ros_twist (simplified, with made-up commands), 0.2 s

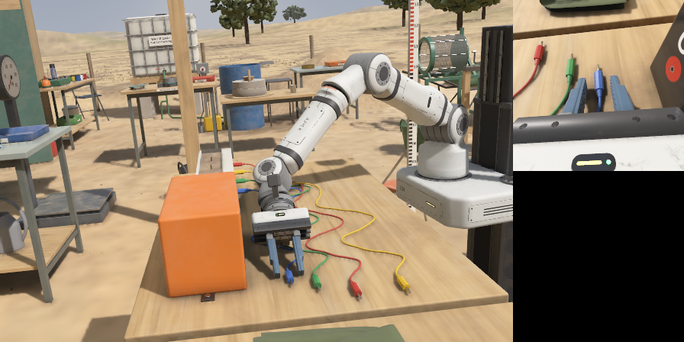R 696 485 15, 12 83 -55, 99 -15 -1, 33. Camera 898 1251 431, -19 -94 -27, -97 22 -8

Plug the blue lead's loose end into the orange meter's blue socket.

twist: {linear: {x: 0.000, y: 0.000, z: 0.000}, angular: {x: -0.01, y: 0.00, z: 0.00}}
gripper: {position: 0.000}
